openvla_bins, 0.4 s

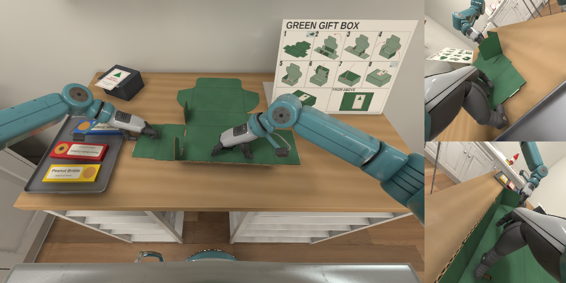R 57 43 582, -3 58 82, -100 -9 2, 74, tips 14 -17 119, 15 101 125, 6 44 74. L -231 -7 634, 13 49 86, -99 6 11, 28, tips 16 -17 107, 16 -77 108, 6 -44 75. Base. Head 0 54. Camera 511, 0 -58 -81

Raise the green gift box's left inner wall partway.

128 128 128 128 128 128 157 129 127 129 128 128 128 128 128 128 132 127 126 128 128 128 76 128 128 128 128 128 128 128 128 128 128 128 128 128 128
